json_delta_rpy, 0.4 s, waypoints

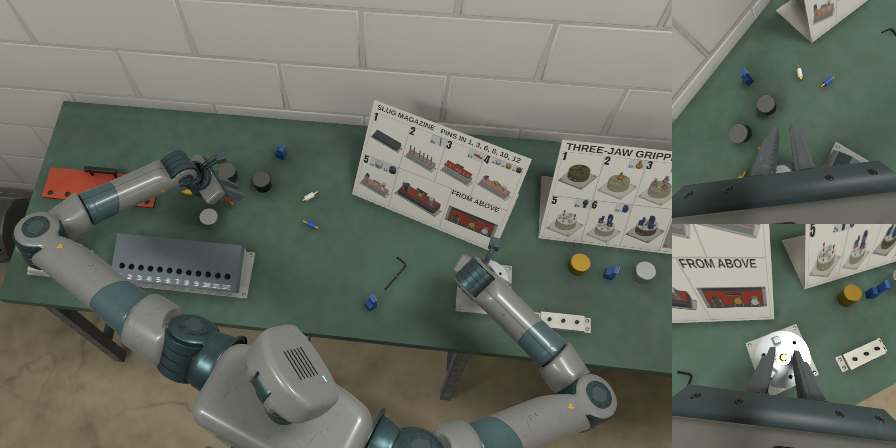R 619 -210 92, 42 -7 -90, -17 -98 0, 32. L 533 474 121, 36 -21 -91, -50 -86 0, 19. Base. Camera -92 -252 1846, 35 23 -91, 46 -89 -5

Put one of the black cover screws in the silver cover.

{"right": {"position": {"x": -14.0, "y": 2.9, "z": 30.5}}, "left": {"position": {"x": 0.0, "y": 0.0, "z": 0.1}, "rotation": {"roll": 0.1, "pitch": 0.0, "yaw": 0.0}}}
